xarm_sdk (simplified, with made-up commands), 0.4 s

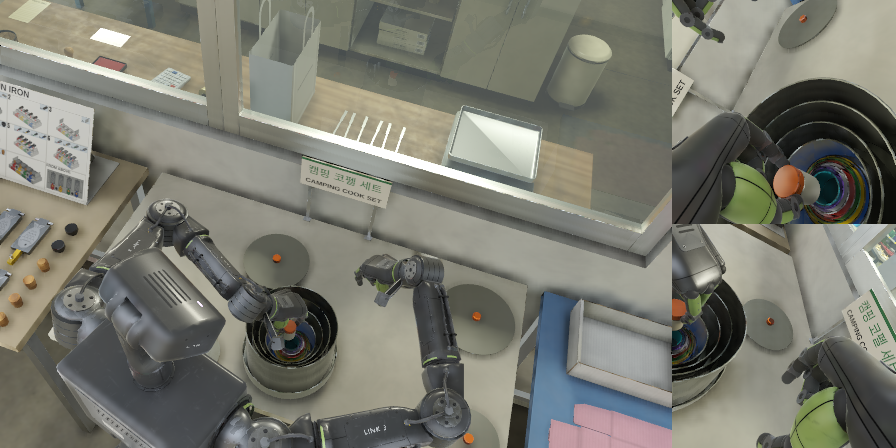R 521 -169 252, 0 1 -100, 25 97 0, 36, tips 15 11 124, 15 82 125, 6 43 74, -10 40 66, -21 39 59. L 376 -42 155, 3 4 -100, -91 41 -1, 15, tips 14 -27 124, 15 -68 126, 7 -45 63, -10 -43 56, -22 -42 50. Base. Camera -200 -408 1441, 56 27 -78, 55 -83 9
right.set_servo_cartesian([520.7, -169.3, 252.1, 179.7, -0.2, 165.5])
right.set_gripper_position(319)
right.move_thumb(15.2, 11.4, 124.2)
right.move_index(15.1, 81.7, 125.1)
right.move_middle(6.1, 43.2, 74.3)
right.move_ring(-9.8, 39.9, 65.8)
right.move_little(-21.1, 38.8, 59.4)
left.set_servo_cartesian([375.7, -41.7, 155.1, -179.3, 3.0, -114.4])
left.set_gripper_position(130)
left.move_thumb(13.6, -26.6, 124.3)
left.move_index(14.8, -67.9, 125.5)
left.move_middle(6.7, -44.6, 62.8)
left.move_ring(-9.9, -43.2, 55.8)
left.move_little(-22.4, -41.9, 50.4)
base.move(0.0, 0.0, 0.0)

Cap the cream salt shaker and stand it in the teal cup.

right.set_servo_cartesian([520.4, -168.5, 251.6, 179.9, -0.2, 165.5])
right.move_thumb(15.2, 12.0, 124.2)
right.move_index(15.2, 81.6, 125.2)
right.move_middle(6.1, 43.2, 73.7)
right.move_ring(-9.8, 39.8, 65.8)
right.move_little(-20.8, 38.8, 59.4)
left.set_servo_cartesian([374.8, -43.1, 130.7, -179.0, 3.2, -114.5])
left.set_gripper_position(0)
left.move_thumb(14.8, -41.4, 120.4)
left.move_index(17.0, -52.6, 121.6)
left.move_middle(6.7, -44.6, 62.7)
left.move_ring(-10.0, -43.4, 56.2)
left.move_little(-22.1, -41.9, 50.3)
base.move(0.2, 0.0, 0.0)
